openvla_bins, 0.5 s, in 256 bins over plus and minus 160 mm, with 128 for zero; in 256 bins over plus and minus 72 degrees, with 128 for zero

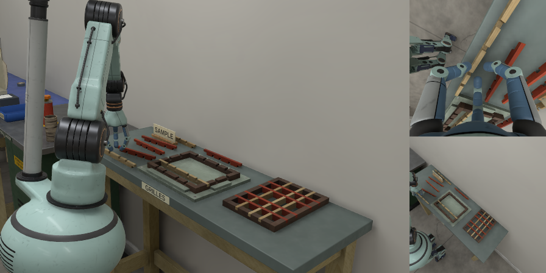R -344 38 1666, -3 95 32, 74 -20 64, 27, tips 0 -22 147, 18 11 147, -19 11 147. Base. Camera 633, 3 -95 -32

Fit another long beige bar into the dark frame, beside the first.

127 136 132 128 127 127 49 128 128 128 128 128 128 128 128 128 128 128 128
